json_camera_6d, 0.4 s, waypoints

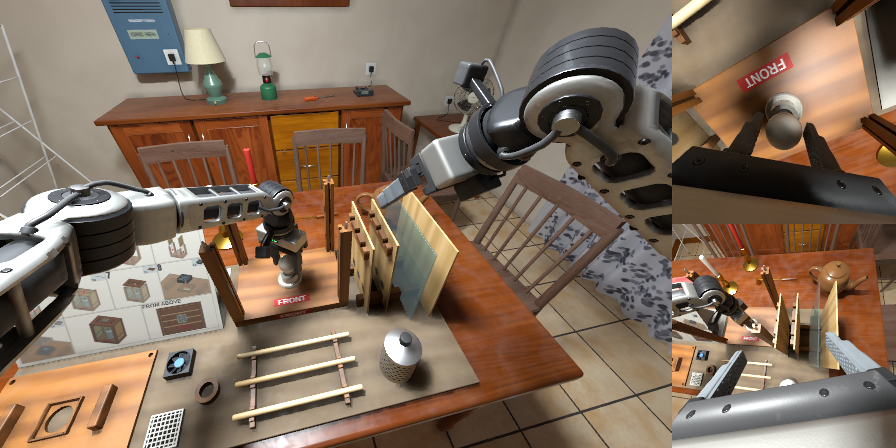R 124 -53 389, -28 24 93, 89 -30 35, 110. L -126 105 663, 0 76 65, -88 -30 35, 56. Base. Camera 609, 0 -76 -65
{"right": {"position": [0.124, -0.053, 0.389], "rotation": [-0.364, -0.923, 0.129, 0.888, -0.301, 0.348], "gripper": 0.110}, "left": {"position": [-0.126, 0.105, 0.663], "rotation": [-0.466, 0.580, -0.668, -0.885, -0.303, 0.353], "gripper": 0.056}, "base": [0.000, 0.000, 0.000]}

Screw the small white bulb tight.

{"right": {"position": [0.124, -0.053, 0.390], "rotation": [-0.364, -0.922, 0.129, 0.888, -0.301, 0.348], "gripper": 0.110}, "left": {"position": [-0.127, 0.105, 0.664], "rotation": [0.298, 0.625, -0.722, -0.955, 0.194, -0.226], "gripper": 0.056}, "base": [0.000, 0.000, 0.000]}
